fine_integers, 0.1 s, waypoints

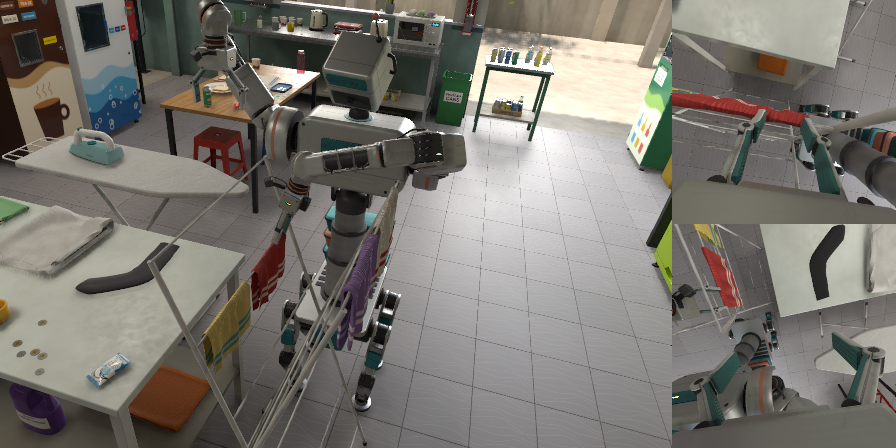R 308 -388 1420, 0 0 -100, 0 -100 0, 144. L 427 -134 1080, 0 -30 -95, -100 0 0, 61. Camera 1616 352 1922, -82 -21 -53, -29 96 7
30826,-38755,141952,-31414,23,-27,14390,42687,-13402,108026,20573,-20488,3158,6084

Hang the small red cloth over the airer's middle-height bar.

30815,-38765,141953,-31410,25,-27,14393,42715,-13610,107423,20573,-20486,3192,6084
